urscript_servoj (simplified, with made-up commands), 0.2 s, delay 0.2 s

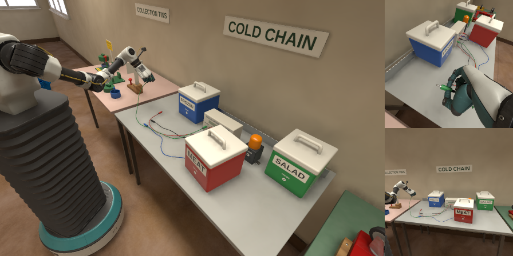R joints 49 -5 57 -38 -96 117, 637 -293 225, 45 0 -89, -35 -92 -17, 1, tips 18 34 107, 21 55 109, 6 45 63, -11 43 56, -22 42 51. Torso joints 447. Base. Camera -444 -1019 771, 75 28 -60, 37 -93 4
servoj([0.8535, -0.0822, 0.9951, -0.6593, -1.6708, 2.0453])
rq_move(252)
set_thumb([0.018, 0.034, 0.107])
set_index([0.021, 0.055, 0.109])
set_middle([0.006, 0.045, 0.063])
set_ring([-0.011, 0.043, 0.056])
set_little([-0.022, 0.042, 0.051])
set_torso([0.447])
set_base([0.000, 0.000, 0.0000])

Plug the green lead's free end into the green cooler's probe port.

servoj([0.8529, -0.0819, 0.9960, -0.6585, -1.6710, 2.0448])
rq_move(255)
set_thumb([0.019, 0.039, 0.102])
set_index([0.021, 0.045, 0.102])
set_ring([-0.011, 0.044, 0.056])
set_little([-0.021, 0.042, 0.050])
set_base([-0.012, -0.079, -0.0269])
